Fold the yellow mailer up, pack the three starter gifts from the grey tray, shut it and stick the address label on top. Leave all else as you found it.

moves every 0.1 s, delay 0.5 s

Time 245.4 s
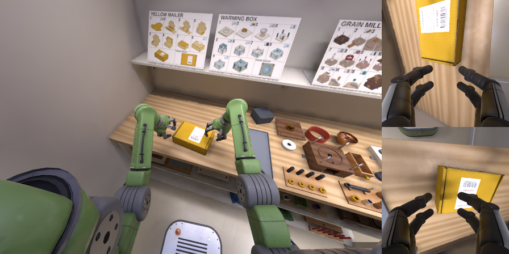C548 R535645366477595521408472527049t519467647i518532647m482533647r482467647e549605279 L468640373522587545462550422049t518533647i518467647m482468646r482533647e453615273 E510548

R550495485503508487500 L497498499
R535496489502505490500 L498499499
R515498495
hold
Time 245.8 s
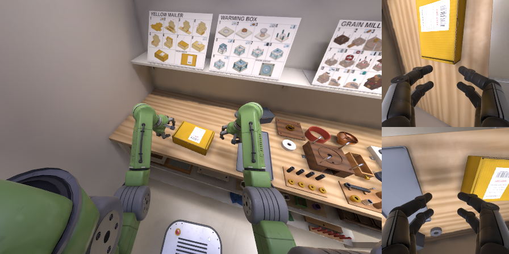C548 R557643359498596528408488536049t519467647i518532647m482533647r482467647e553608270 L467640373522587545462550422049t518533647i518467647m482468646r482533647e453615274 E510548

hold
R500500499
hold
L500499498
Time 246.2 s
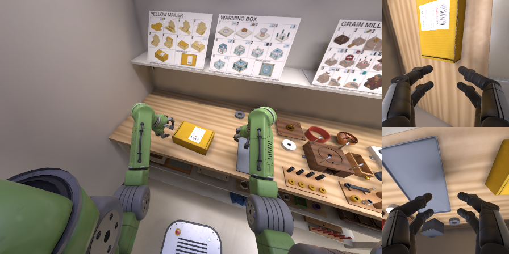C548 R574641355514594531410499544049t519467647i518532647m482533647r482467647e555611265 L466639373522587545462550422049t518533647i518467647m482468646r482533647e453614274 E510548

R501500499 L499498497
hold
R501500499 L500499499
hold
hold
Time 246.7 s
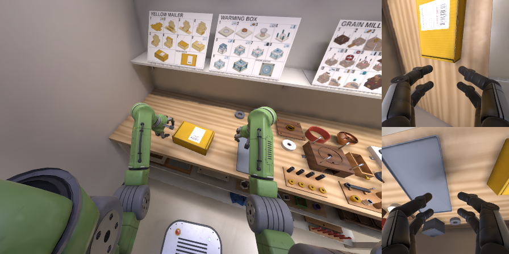C548 R575641355515594531410500544049t519467647i518532647m482533647r482467647e555611265 L466639373522587545462550422049t518533647i518467647m482468646r482533647e453614274 E510548

hold
R500499499
hold
hold
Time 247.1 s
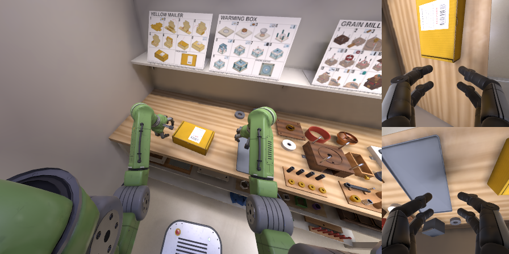C548 R575642355515594531410500544049t519467647i518532647m482533647r482467647e555612265 L466639373522587545462550422049t518533647i518467647m482468646r482533647e453614274 E510548

hold
hold
hold
hold
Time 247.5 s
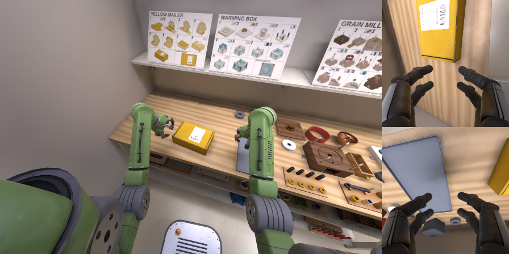C548 R575642355515594531410500544049t519467647i518532647m482533647r482467647e555612265 L466639373522587545462550422049t518533647i518467647m482468646r482533647e453614274 E510548

hold
hold
hold
hold
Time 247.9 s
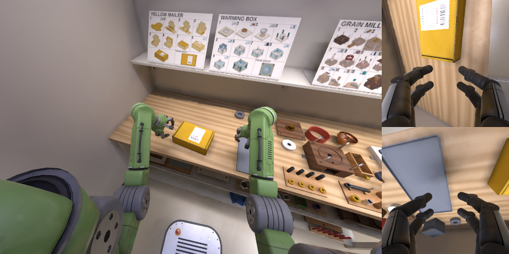C548 R575642355515594531410500544049t519467647i518532647m482533647r482467647e555612265 L466639373522587545462550422049t518533647i518467647m482468646r482533647e453614274 E510548

done
